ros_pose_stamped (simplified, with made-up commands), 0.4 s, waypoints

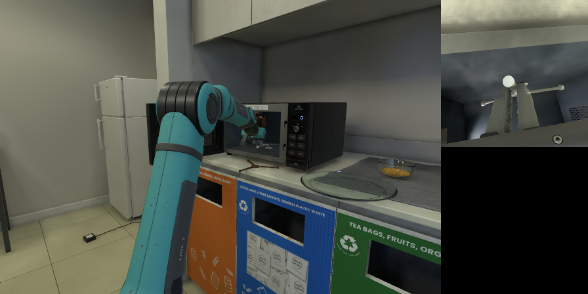R 1027 -45 989, 76 -17 -63, 21 98 0, 9. Base. Camera -183 -248 1187, 93 32 -17, 32 -95 -1
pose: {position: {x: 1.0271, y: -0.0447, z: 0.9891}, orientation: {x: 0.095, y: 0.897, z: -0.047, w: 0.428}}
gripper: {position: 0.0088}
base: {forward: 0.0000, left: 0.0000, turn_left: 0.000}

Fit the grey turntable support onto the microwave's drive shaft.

pose: {position: {x: 1.0682, y: -0.0540, z: 0.9834}, orientation: {x: 0.104, y: 0.903, z: -0.040, w: 0.415}}
gripper: {position: 0.0000}
